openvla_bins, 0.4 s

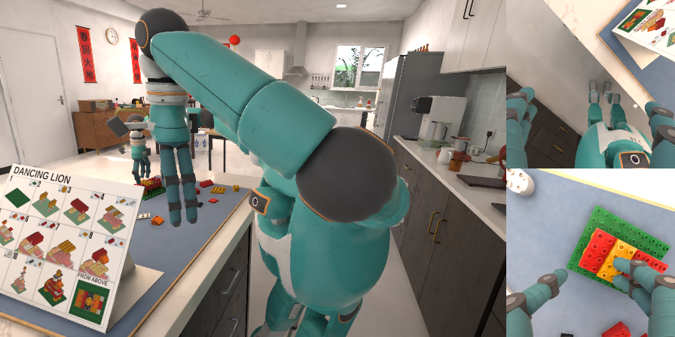R -479 39 1136, -5 94 33, -2 -33 94, 54, tips 0 -36 145, 12 35 147, -12 35 146. L -131 43 435, -4 95 31, -44 -29 85, 126, tips 0 75 145, 12 -74 147, -12 -74 147. Base. Camera 502, 4 -95 -31

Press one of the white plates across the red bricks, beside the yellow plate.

128 132 121 126 181 146 109 128 128 128 128 128 128 128 128 128 128 128 128 128 128 128 255 128 128 128 128 128 128 128 128 128 128 128 128
